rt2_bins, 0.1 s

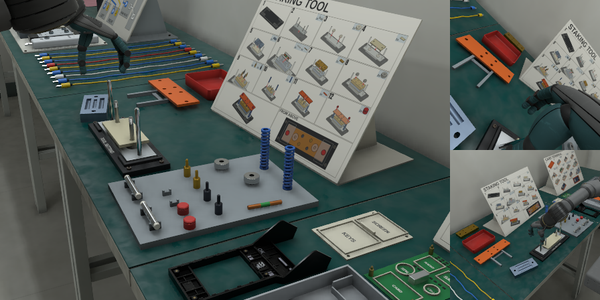R 432 178 128, -1 0 -100, 98 -18 -1, 64, tips 13 1 105, 18 77 105, 3 78 105. Base. Camera 176 -867 434, 41 81 -42, 89 -45 1

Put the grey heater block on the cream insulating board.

0 127 144 119 130 128 123 51 128 128 128 128 128 128 128 128 128 128 128 128
